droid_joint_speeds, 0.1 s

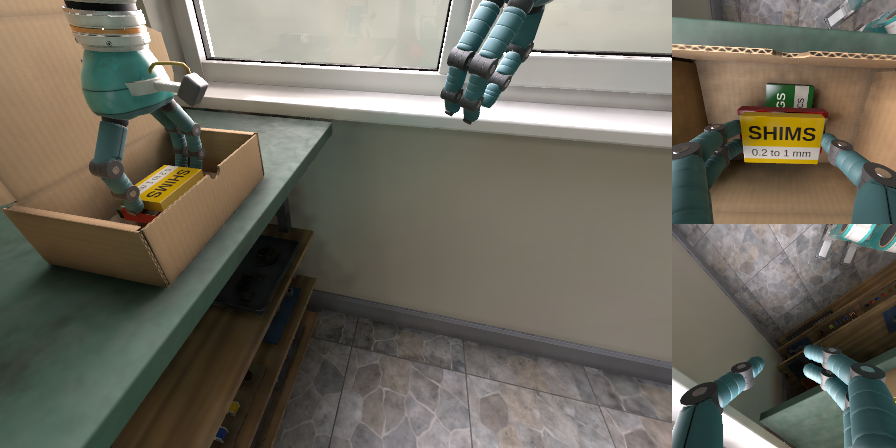R joints 51 85 -37 119 86 -83 -59, 420 -336 942, 15 5 -99, -27 96 1, 43, tips 0 -31 146, 12 30 147, -12 29 147. L joints 99 18 -93 49 97 -75 11, 575 7 848, 4 6 -100, -76 65 1, 82, tips 0 48 146, 12 -51 146, -12 -51 146. Torso joints 471. Base. Head -27 38. Camera 184 -39 1035, 70 -36 -62, -45 -89 0

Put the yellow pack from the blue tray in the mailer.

[0.00, 0.00, 0.00, 0.00, 0.00, 0.00, 0.00, 0.66, 0.000, 0.000, 0.000, 0.000, 0.000, 0.000, 0.000, 0.000, 0.000, 0.00, 0.00, 0.00, 0.00, 0.00, 0.00, 0.00, 0.30, 0.000, 0.018, 0.000, 0.000, -0.019, 0.000, 0.000, -0.016, 0.000, 0.000, 0.000, 0.000, 0.00, 0.00, 0.00]
